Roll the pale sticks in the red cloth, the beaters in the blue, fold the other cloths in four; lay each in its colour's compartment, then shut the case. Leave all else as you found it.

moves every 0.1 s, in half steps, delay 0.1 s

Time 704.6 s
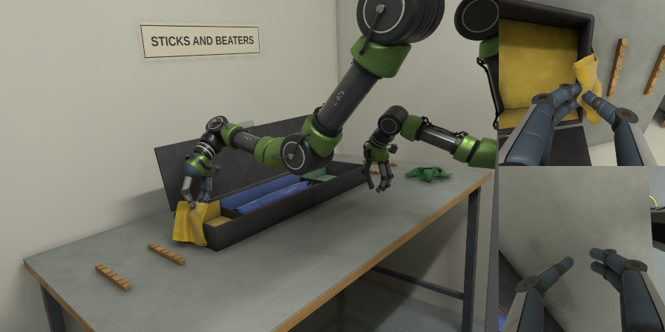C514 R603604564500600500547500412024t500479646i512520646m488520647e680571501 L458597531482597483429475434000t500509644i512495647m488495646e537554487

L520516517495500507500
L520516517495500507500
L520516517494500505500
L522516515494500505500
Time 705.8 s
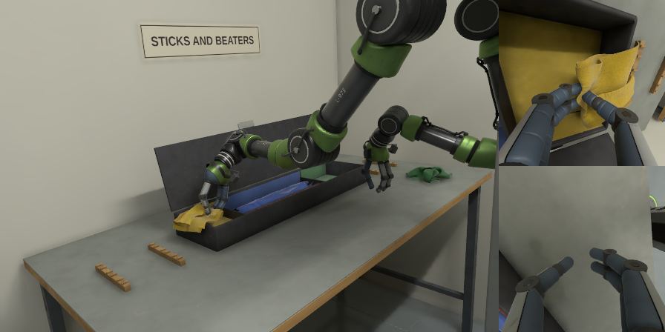C514 R603604564500600500547500412024t500479646i512520646m488520647e680571501 L468606540473593474432462437000t500508644i512495647m488495646e542552493

L519514515498500504500
L519514515
L518514514497500503500
L518514514497500503500
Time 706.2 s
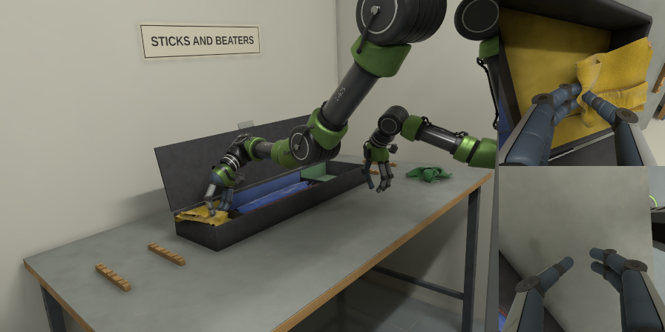C514 R603604564500600500547500412024t500479646i512520646m488520647e680571501 L471609543471592473433460437000t500508644i512495647m488495646e543551496

L518514514
L519516512499500501500
L515512511499500501500
L512508508
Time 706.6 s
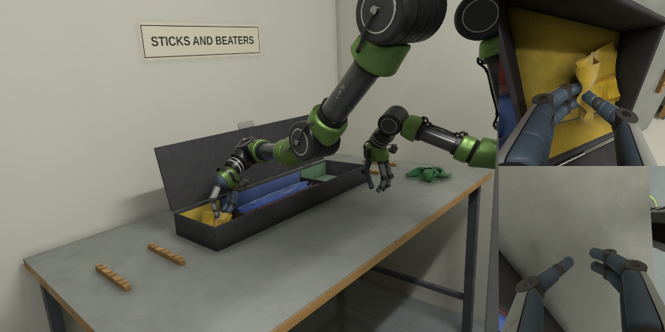C514 R603604564500600500547500412024t500479646i512520646m488520647e680571501 L473612545470591471434458438000t500508644i512495647m488495646e544548499

L507504505
hold
hold
L501498499
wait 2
L503500500500500503500
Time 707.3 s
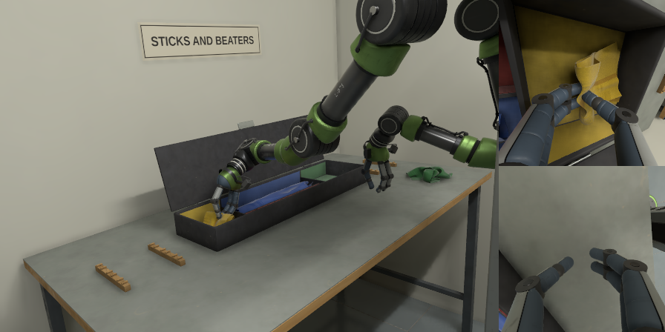C514 R603604564500600500547500412024t500479646i512520646m488520647e680571501 L474613546470591471434458438000t500508644i512495647m488495646e544547500

L507502502
L511506506501502504500
L514508509500502506500
L515510511500502506500
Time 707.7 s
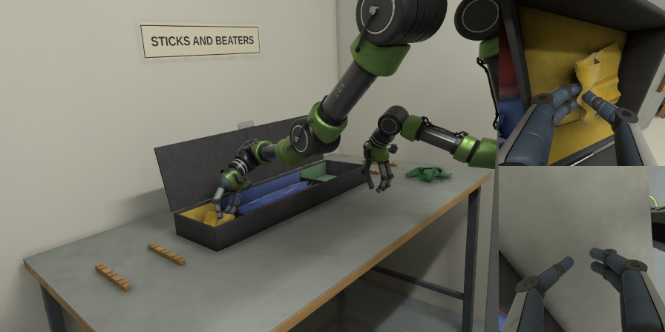C514 R603604564500600500547500412024t500479646i512520646m488520647e680571501 L476614548467590471434456438000t500508644i512495647m488495646e545547501

L515510511500502506500
L516510512500502506500
L516510512500502506500
L514506509501502504500
